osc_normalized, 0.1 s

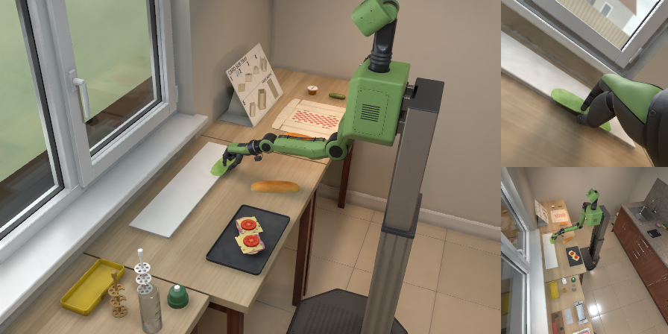R 624 -141 24, 39 3 -92, 92 -1 39, 3, tips 15 33 125, 16 59 126, 6 44 74, -10 40 66. Base. Camera -121 1639 1281, 28 -79 -55, -94 -35 2

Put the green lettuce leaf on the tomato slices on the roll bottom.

[-0.011, 0.000, -0.001, 0.000, 0.000, 0.000, 1.00, 0.000, 0.016, 0.001, 0.002, -0.016, 0.000, 0.000, 0.000, 0.000, 0.000, 0.000, 0.000, 0.000, 0.000, 0.000]
